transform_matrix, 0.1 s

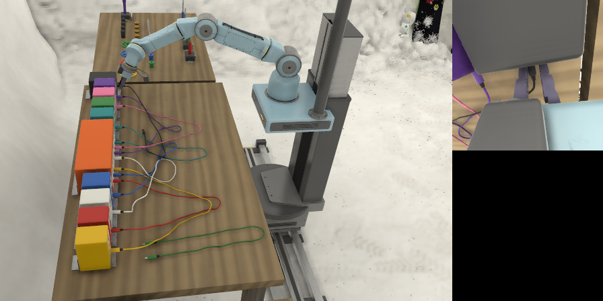R 818 -87 55, 42 1 -91, 0 -100 -1, 18. Base. Camera 714 1785 1138, -17 -77 -62, -98 16 7
matrix: 0.908 0.002 0.420 0.818 0.000 -1.000 0.006 -0.087 0.420 -0.005 -0.908 0.055; gripper: 0.018
base: 0.000 0.000 0.000

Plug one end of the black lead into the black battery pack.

matrix: 0.909 0.000 0.418 0.813 -0.001 -1.000 0.003 -0.087 0.418 -0.004 -0.909 0.063; gripper: 0.026
